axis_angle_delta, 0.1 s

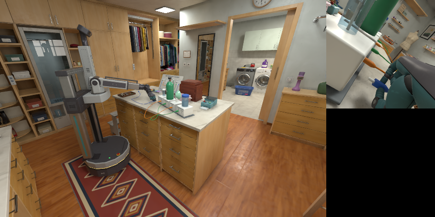R 711 -31 912, 20 -28 -94, 33 -88 33, 0, tips 18 37 103, 19 60 105, 7 32 70, -8 29 64, -17 31 56. Base. Camera 686 -1610 1475, 7 92 -39, 100 -9 -3

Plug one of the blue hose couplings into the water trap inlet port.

position: 0.7 0.3 0.0; rotation: -0.99 0.12 -0.12 4.1; thumb: 0.1 1.0 -0.6; index: 0.3 -1.4 -0.9; middle: 0.0 0.0 0.0; ring: 0.0 0.0 -0.1; little: 0.0 0.0 0.0
